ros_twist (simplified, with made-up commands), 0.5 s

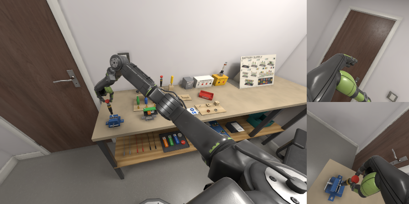R 612 14 1039, 1 1 -100, 34 94 1, 12, tips 17 27 124, 15 64 126, 7 45 69, -10 41 62, -21 41 56. L 413 274 1334, 78 -61 -16, -62 -68 -40, 96, tips 15 12 123, 21 -106 124, 4 -106 125, -13 -107 122, -28 -104 102. Base. Head -25 39. Camera 101 -33 1388, 70 -32 -63, -42 -91 0

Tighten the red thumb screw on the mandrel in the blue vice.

right_twist: {linear: {x: 0.000, y: 0.000, z: 0.000}, angular: {x: 0.00, y: 0.00, z: 0.00}}
right_gripper: {position: 0.004}
right_thumb: {thumb_x: -0.034, thumb_y: 0.017, thumb_z: 0.000}
right_index: {index_x: 0.033, index_y: -0.016, index_z: 0.000}
right_middle: {middle_x: 0.000, middle_y: 0.000, middle_z: 0.000}
right_ring: {ring_x: 0.000, ring_y: 0.000, ring_z: 0.000}
right_little: {little_x: 0.000, little_y: 0.000, little_z: 0.000}
left_twist: {linear: {x: 0.000, y: 0.000, z: 0.000}, angular: {x: 0.00, y: 0.00, z: 0.00}}
left_gripper: {position: 0.096}
left_thumb: {thumb_x: 0.000, thumb_y: 0.000, thumb_z: 0.000}
left_index: {index_x: 0.000, index_y: 0.000, index_z: 0.000}
left_middle: {middle_x: 0.000, middle_y: 0.000, middle_z: 0.000}
left_ring: {ring_x: 0.000, ring_y: 0.000, ring_z: 0.000}
left_little: {little_x: 0.000, little_y: 0.000, little_z: 0.000}
cmd_vel: {linear: {x: 0.000, y: 0.000}, angular: {z: 0.000}}
head: {pan: 0.00, tilt: 0.00}
